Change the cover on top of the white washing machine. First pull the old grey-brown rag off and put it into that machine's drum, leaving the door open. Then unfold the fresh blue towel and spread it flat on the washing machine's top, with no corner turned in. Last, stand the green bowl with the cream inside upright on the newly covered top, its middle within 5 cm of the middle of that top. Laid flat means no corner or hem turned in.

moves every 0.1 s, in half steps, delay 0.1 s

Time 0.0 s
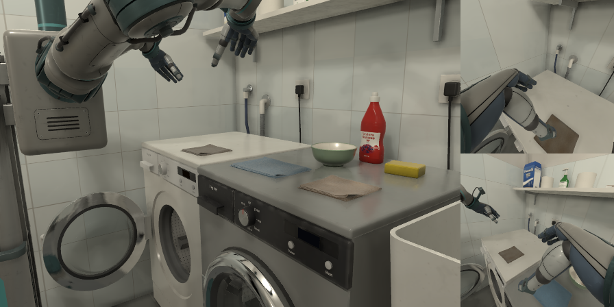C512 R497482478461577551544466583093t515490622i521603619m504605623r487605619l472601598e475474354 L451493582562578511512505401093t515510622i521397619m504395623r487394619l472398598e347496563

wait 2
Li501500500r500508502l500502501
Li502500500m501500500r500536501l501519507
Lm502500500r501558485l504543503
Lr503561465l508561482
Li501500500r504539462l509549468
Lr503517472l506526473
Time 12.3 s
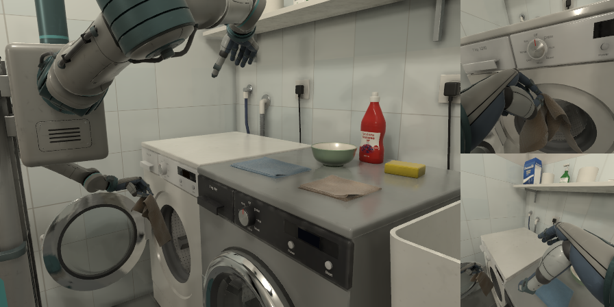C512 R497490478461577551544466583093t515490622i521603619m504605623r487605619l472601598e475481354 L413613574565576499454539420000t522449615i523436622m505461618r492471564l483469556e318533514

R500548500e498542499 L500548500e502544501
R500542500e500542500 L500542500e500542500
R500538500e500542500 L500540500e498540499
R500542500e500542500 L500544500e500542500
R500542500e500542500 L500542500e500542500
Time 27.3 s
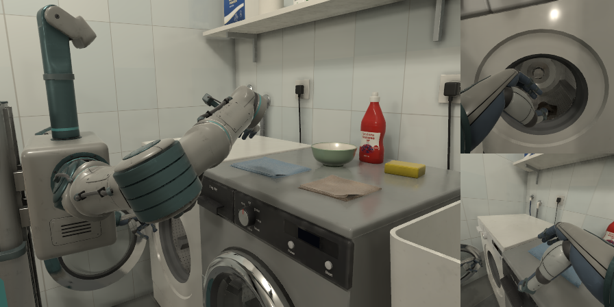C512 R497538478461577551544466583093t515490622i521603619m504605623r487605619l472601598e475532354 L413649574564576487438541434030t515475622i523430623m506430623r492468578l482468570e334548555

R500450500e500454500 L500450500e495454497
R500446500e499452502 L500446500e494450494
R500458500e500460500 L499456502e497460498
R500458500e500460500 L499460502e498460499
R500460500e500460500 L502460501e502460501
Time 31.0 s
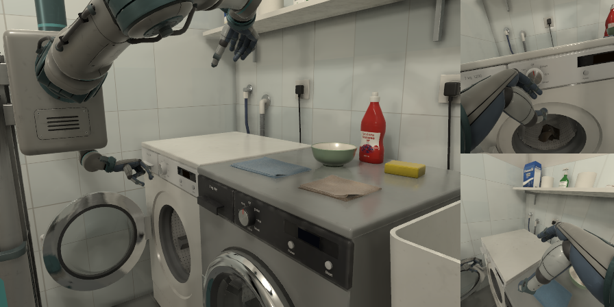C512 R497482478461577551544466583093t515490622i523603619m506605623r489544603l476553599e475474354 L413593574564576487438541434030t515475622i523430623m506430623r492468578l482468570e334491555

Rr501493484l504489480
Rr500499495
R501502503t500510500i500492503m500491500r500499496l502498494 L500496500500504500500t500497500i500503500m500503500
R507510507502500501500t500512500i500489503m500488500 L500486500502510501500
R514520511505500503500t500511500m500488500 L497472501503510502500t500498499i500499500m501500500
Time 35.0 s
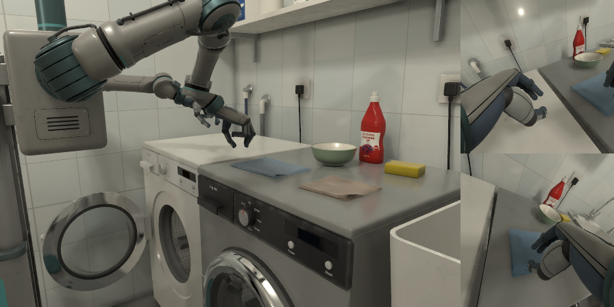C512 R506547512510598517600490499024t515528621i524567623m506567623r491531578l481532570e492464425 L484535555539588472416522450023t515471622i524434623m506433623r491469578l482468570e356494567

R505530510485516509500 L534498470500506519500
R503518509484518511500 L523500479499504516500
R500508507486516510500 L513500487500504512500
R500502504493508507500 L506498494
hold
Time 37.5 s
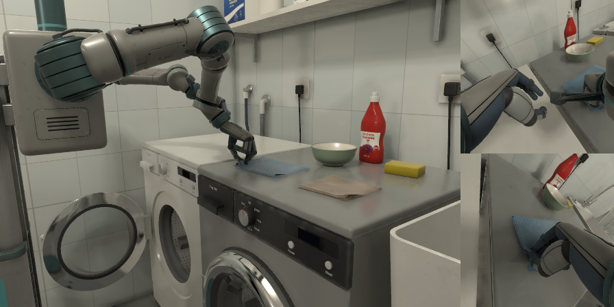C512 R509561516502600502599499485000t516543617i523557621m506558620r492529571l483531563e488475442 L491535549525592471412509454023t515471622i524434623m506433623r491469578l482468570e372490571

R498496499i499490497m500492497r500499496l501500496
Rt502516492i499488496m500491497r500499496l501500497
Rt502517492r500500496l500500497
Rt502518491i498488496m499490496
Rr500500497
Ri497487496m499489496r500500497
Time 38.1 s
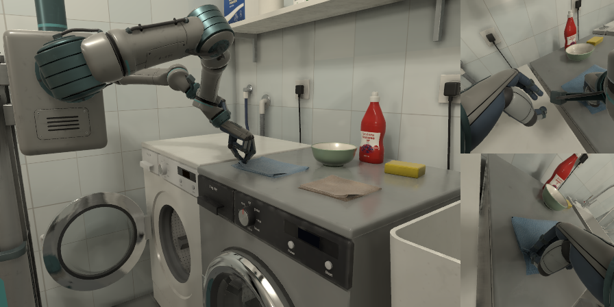C512 R508561516502600502599499485000t517543618i524557622m506557621r492528566l483531557e488474442 L491535549525592471412509454023t515471622i524434623m506433623r491469578l482468570e372490571

Rt502519490i497486495m500489495l501500500
Rt502520490m500491496r500501498
Ri497485495m500491496
Rt501521490
Rt501521489m500491496
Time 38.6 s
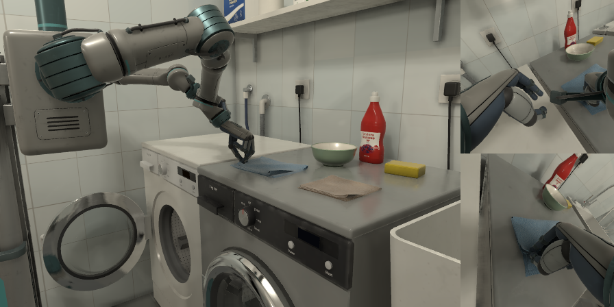C512 R508561516502600502599499485000t518544619i525556621m505551620r492529564l483531556e488474442 L491535549525592471412509454023t515471622i524434623m506433623r491469578l482468570e372490571

Rt501522489i495485494m500491496
Rt501523489i495484494m500490496
R503496499m500490495
R504490500
R507480500t501524487i493483493m499488494
R508472498e503492492
R508474498t500525487
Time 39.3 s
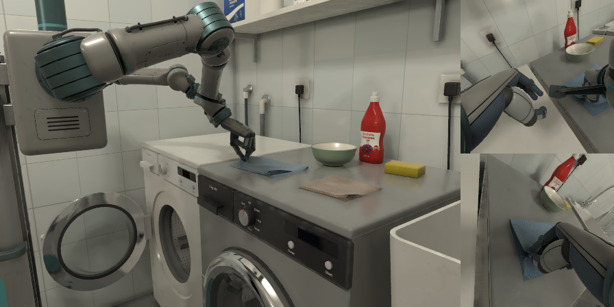C512 R510558516502600502599498485000t519545620i529555621m506551621r492529564l483531556e488473441 L491535549525592471412509454023t515471622i524434623m506433623r491469578l482468570e372490571

R508480498m499488494
R506488499
Rm499487493
Rt501525486
R500500500
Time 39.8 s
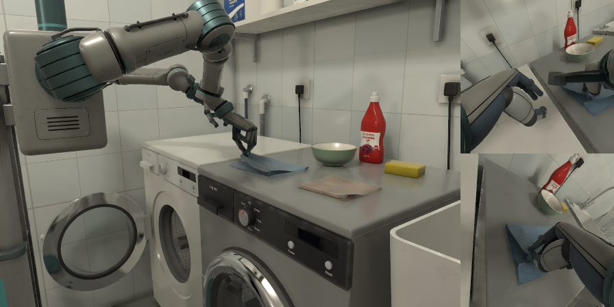C512 R511554516502600502599499485000t519546620i530555621m505550622r492529564l483531556e489471439 L491535549525592471412509454023t515471622i524434623m506433623r491469578l482468570e372490571

Ri490483493
hold
L500500500502500501500
R500498500 L500500500503504502500
R504494498504502498500 L503502495507508504500
R508492495509502497500 L507504490509514504500
R517490492515504495500 L511510479513518506500
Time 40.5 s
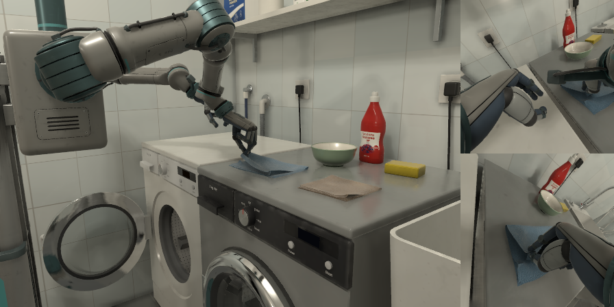C512 R511553516502600503599498484000t519546620i530555621m506550622r492529564l483531556e489471439 L491535549522593472410509457023t515471622i524434623m506433623r491469578l482468570e373489571

R528486487524506492500 L517514470515518507500
R535484482530508491500 L521516464516518508500
R542484479533508490500 L523518458517520506500
R546488480535508490500 L525520454516520505500
R550492478535510490500 L526520452513516506500
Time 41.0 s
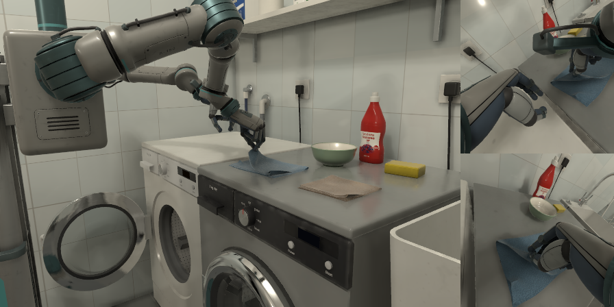C512 R519549513510596525597495478000t519546620i530555621m506550622r492529564l483531556e494470427 L495539541512598483403508475023t515471622i524434623m506433623r491469578l482468570e383487571

R554496475534510488500 L528518449511516505500
R557496475534510488500 L528520446511516505500
R550496478531508489500 L526522448511514505500
R540498483525506490500 L525524450511512505500
R524500489518504495500 L523528453509510504500
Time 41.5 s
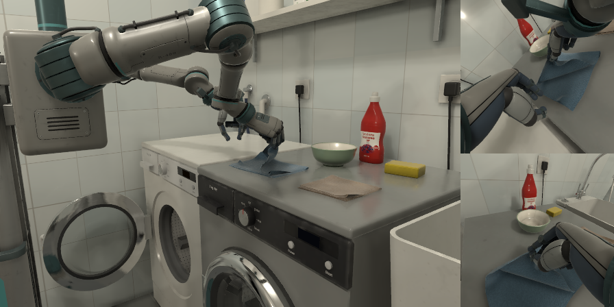C512 R534547508523582552594495468000t519546620i530555621m506550622r492529564l483531556e498475412 L502545527505600493401504491023t515471622i524434623m506433623r491469578l482468570e399484568

R512498496 L523532458506508502500
L518528464503506502500
R501500498501500498500 L512520477502504501500
L506512487
hold
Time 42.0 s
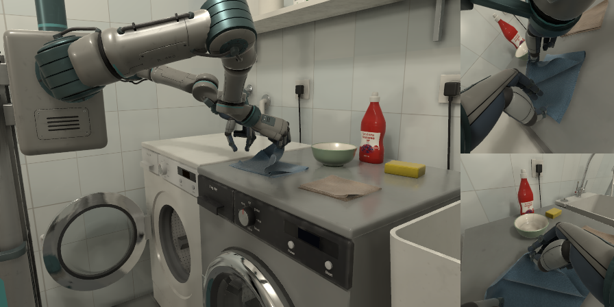C512 R538546507525577559594495466000t519546620i530555621m506550622r492529564l483531556e499476409 L508552517502600498400502498023t515471622i524434623m506433623r491469578l482468570e411484564

L500500500500500500500
hold
hold
L498504499
L496514495e498514503
Re501506498 L493524493
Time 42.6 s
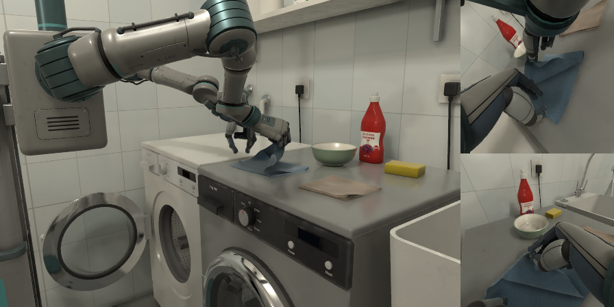C512 R538547506526577559594495466000t519546620i530555621m506550622r492529564l483531556e499477409 L508553516502600498400502498023t515471622i524434623m506433623r491469578l482468570e411484564

L493532493
L494534494
L498530496
L498522499
L500516500
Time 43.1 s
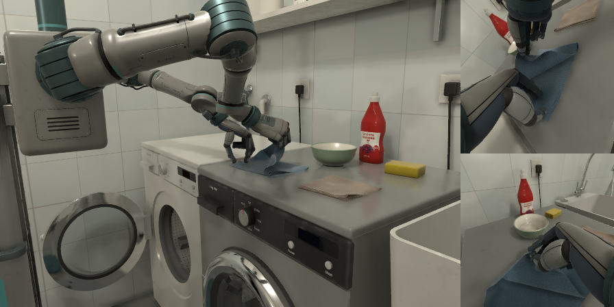C512 R538547506526577559594495466000t519546620i530555621m506550622r492529564l483531556e499477408 L507561515502600498400502498023t515471622i524434623m506433623r491469578l482468570e412489564

L500510500
hold
hold
Lm500502500
L499500502t501496501i500504500m500506500
L499496502
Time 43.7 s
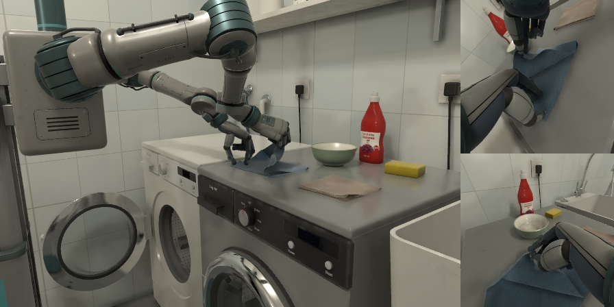C512 R538546506526577559594495466000t519546620i530555621m506550622r492529564l483531556e499477408 L506562515502600498400502498022t514471621i524434623m506434623r491469578l482468570e413489564

L502496501i500505500m500506500
Lt500495500i500505499m500506500
Lt500495500i500505499m500506500
Lt500495499m500506499
Lt500495500m500506500
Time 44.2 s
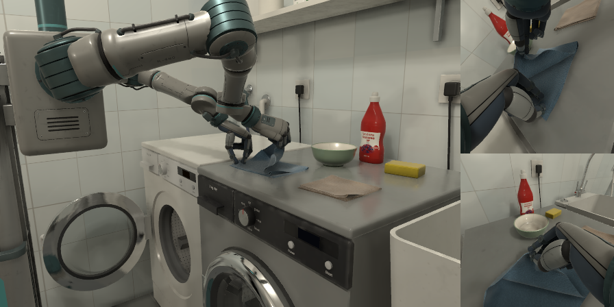C512 R538546506526577559594495466000t519546620i530555621m506550622r492529564l483531556e499477408 L507562515502600498400502498006t515464622i524442622m506444623r491469578l482468570e412489564

Lt500495500i500504499m500505500
Lm500505500
Lt500495500i500504499m500505500
Lt500495500i500504499
Lt500494499i500504498
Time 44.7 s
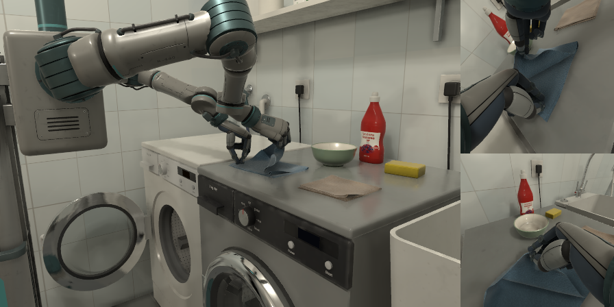C512 R538546506526577559594495466000t519546620i530555621m506550622r492529564l483531556e499477408 L507562515502600498400502498000t515459623i524446621m507450624r491469578l482468570e412489564

Lt500493499i500504499
Lt500491496i499502499m499506497
Lt502480490i497507497m498512493r500501496l501500497
Lt504470483i496513495m497517490l502501496
Lt504470482i496513494m497517490r500501497l502500497
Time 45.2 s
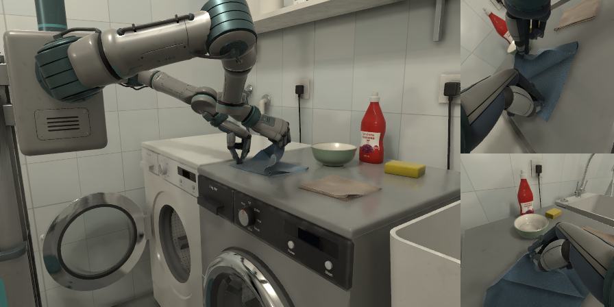C512 R538546506526577559594495466000t519546620i530555621m506550622r492529564l483531556e499477408 L507562515502600498400502498000t516456622i523449620m506451624r491469577l482468568e412489564

Lt502481489i498506497m499508494l501500500
L500498500t499503498i497493502m501489501r500500501l500499502
Lt498518501i496489502m501479502r500499503
Lt498520502i498487502m501483502l500499502
Li500490502l500499502
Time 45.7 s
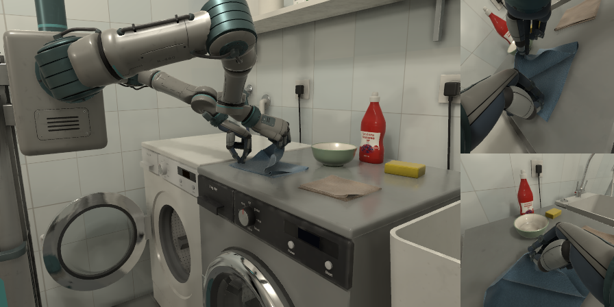C512 R538547506526577559594495466000t519546620i530555621m506550622r492529564l483531556e499477408 L507561515502600498400502498002t516460620i524442622m507444622r492469577l483468568e412489564

Li500493501m499493500
Ll500500502
L500502500
Lm500499500
Ll500500501
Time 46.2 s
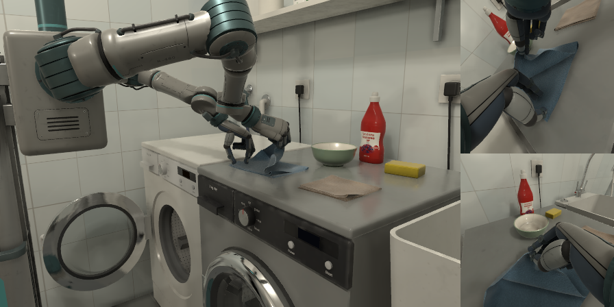C512 R538546506526577559594495466000t519546620i530555621m506550622r492529564l483531556e499477408 L507562515502600498400502498024t515472622i523433623m506433623r492469579l482468570e412489564

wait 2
L500502500t500495500i500504500m500505500
hold
L500502500t500495500i500505500m500505500
Lt500495500i500505499m500505500
Lt500495500i500504499m500505500
Li500503499m500505500
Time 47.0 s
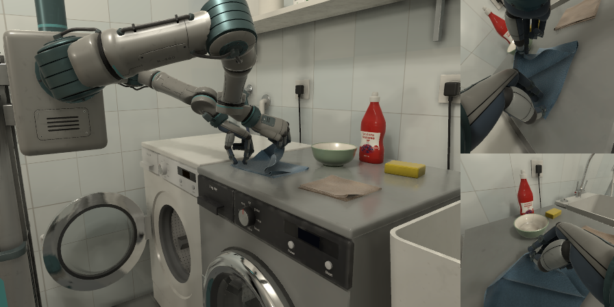C512 R538546506526577559594495466000t519546620i530555621m506550622r492529564l483531556e499477408 L507562515502600498400502498013t515467622i523438623m506439623r492469579l482468570e412489564

Lt500496500i500501500m500505500
Lt500495500m500505500
Lt500495500m500505500
Lt500495500i500502500m500505500
Lt500495500i500504499m500505500
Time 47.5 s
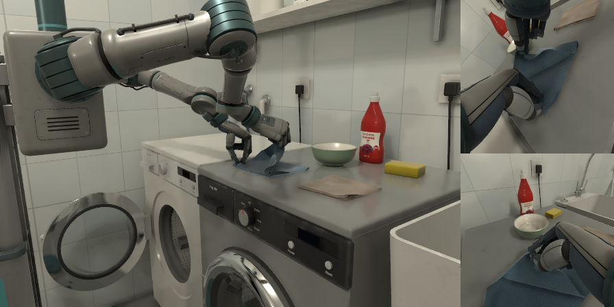C512 R538546506526577559594495466000t519546620i530555621m506550622r492529564l483531556e499477408 L507562515502600498400502498002t515461622i523441622m506447623r492469579l482468570e412489564

Lt500495500m500505500
Lt500494499i500504499
Lt500493499
Li500503499
Li500503499
Li500503499
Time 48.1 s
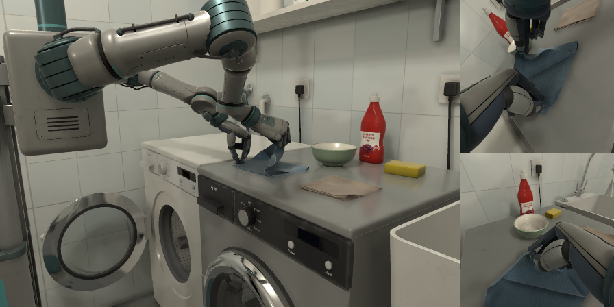C512 R538546506526577559594495466000t519546620i530555621m506550622r492529564l483531556e499477408 L507562515502600498400502498000t516458624i524447621m507449625r492469579l482468570e412489564

hold
Li500503499
Li500503499
Li500504499
Lt501486494i498503499m499509496r500500498l500500499
Lt502475488i497508497m498514492r500501496l501501497
Lt504465480i495513494m497519488l501501496
L500502500r500501496l502501496
Lm497517490r500501496l502501496
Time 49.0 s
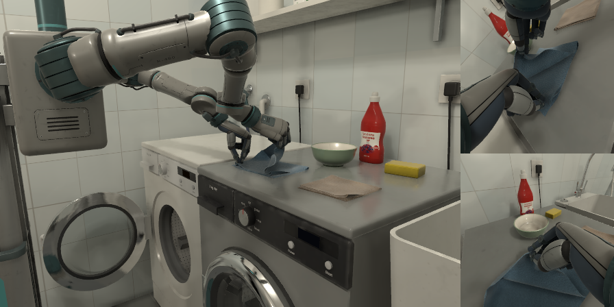C512 R538546506526577559594495466000t519546620i530555621m506550622r492529564l483531556e499477408 L507562515502600498400502498000t516454623i525450620m506451624r492469576l483468568e412489564

Lt503473483i494510495m498513492r500501496l501501496
L503494499t503479486r500501496l501501496
L506486499r500501496l501501496
L508478498r500501496
L510476499r500501496l500500498
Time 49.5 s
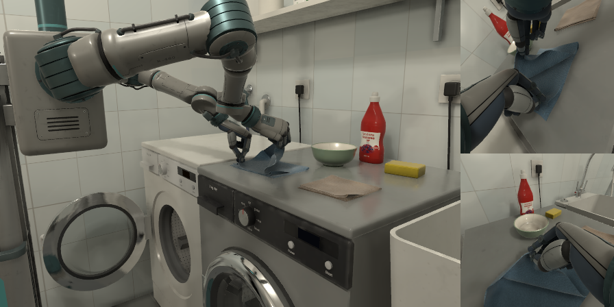C512 R538546506526577559594495466000t519546620i530555621m506550622r492529564l483531556e499477408 L507561515502600498400502498000t516445619i526451619m505459619r492471571l484470561e413488563

L510476499m499508495r500501496
L506482499r500501496l500499499
L503492499r500500496l500499499
Lt499512503i498497501m501490503r500499499l500499502
Lr499498504l500499507
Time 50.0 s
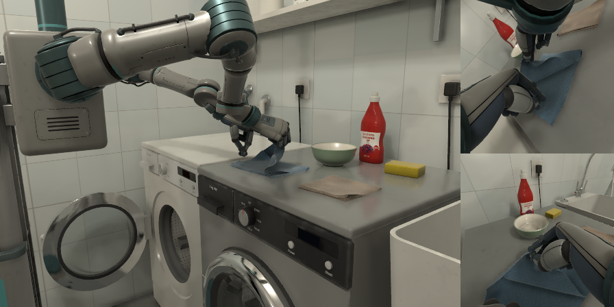C512 R538546506526577559594495466000t519546620i530555621m506550622r492529564l483531556e499477408 L509556514502600498400502498000t516444619i526451619m505459619r492472566l483470558e413486563

Lm501491503r499498507l500499509
Lt500506502i498501500m501494503r499498507l500499509
Lt500502500i499503499m500496502r500500496l501500499
Lt499507502i500501500m500493504r500501496
Lt498508502i501500500m499493504l500500499
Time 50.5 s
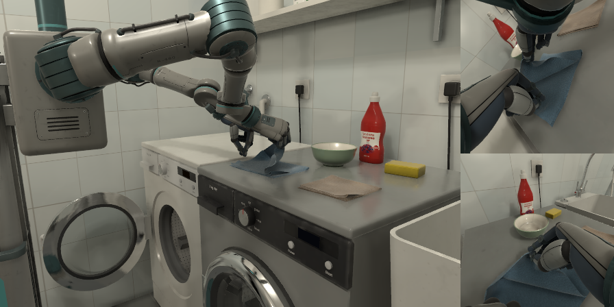C512 R538546506526577559594495466000t519546620i530555621m506550622r492529564l483531556e499477408 L509556514502600498400502498000t515447618i525448620m505457618r491469574l483469565e413486563

Lr500500501l500499503
Lt498508503i501499501m499492505r500499502l500499505
Lm499492505r500499502
Lm498492505r500500501
Lt497508502i501498501r500500501l500500502
Ll500500502
hold
Lm498492505
Lt496507502r500500498l501500500
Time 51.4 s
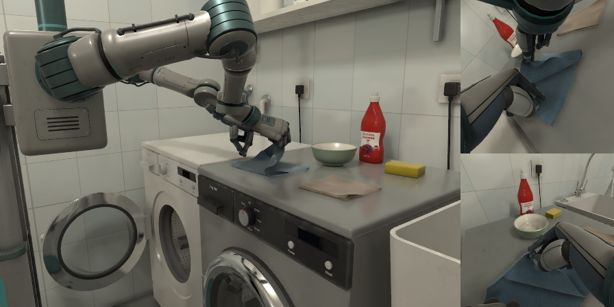C512 R538547506526577559594495466000t519546620i530555621m506550622r492529564l483531556e499477408 L509556514502600498400502498000t515448617i526449620m505458619r492469575l482469567e413486563

Li501498501m497492505r500501497l501500499
Lt496507502i502497501
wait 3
Lt496507502m497491504
hold
Lm497492504r500500498l501500500
Lt497507502m497494503
L497504501501500503500t497511503i501496501m497492503r499500500l500499501
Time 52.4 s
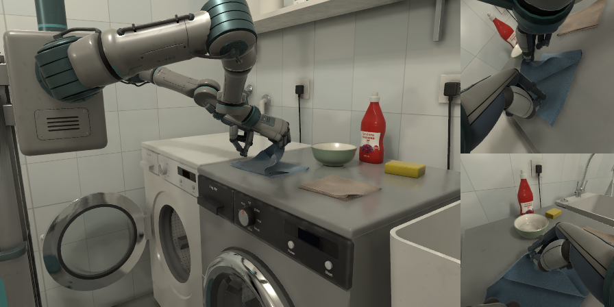C512 R538547506526577559594495466000t519546620i530555621m506550622r492529564l483531556e499477408 L509556514502600498400502498000t515450617i528447621m503454622r492470573l483469565e413486563

L496508500t497519503i500490502m498485503r499499503l500500502
L494512501500500504500t497522502i499486503m499487501
L492514502500500504500t499516501m500487500r500499503l500499502
L494514501500500504500t501508501i498494501m501491500r500499502l500499502
L496514502t502502501i498498500m502495499r500500502l500499502
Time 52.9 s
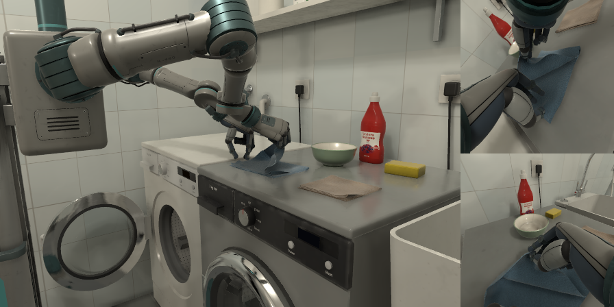C512 R538547506526577559594495466000t519546620i530555621m506550622r492529564l483531556e499477408 L508558515499600498400499498022t511473620i527434623m501437625r491469576l482469567e414486563

L497514501t502499501m502498499r500500501l500499502
L498512499i499500500m502500499l500499502
L500510500m502500499
L502508501t501499500i499500499
L500504500m502500499l500500501
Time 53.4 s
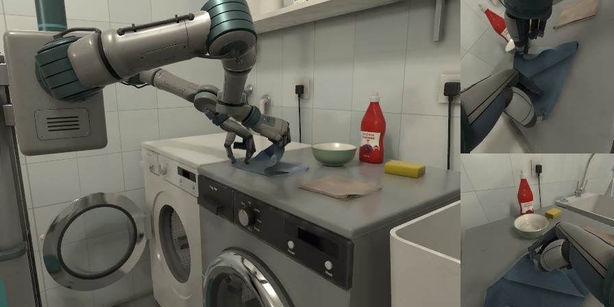C512 R538546506526577559594495466000t519546620i530555621m506550622r492529564l483531556e499477408 L507562515498600498400498498026t513474621i525432624m503432624r491469578l482467569e414487563

Li499500500
hold
Lt501497500i499501500m501502500r500500499
Lt502490498i499506499m501506499r500501496l501501498
Lt503480494i499511498m500511497l501501496
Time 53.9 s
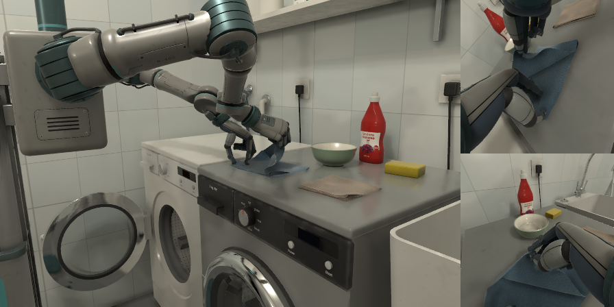C512 R538546506526577559594495466000t519546620i530555621m506550622r492529564l483531556e499477408 L507562515498600498400498498025t514473621i524432623m506433623r491469578l482468570e414488563

Lt504473489i498515496m499515494r500501496l502501496
Lt503478490i498513496m499513494r500501496l502500496
Lt501487494i499509497m500509496r500501496l502500496
Lt498512508i501496502m501495505r500499504l499499505
Lt498510507
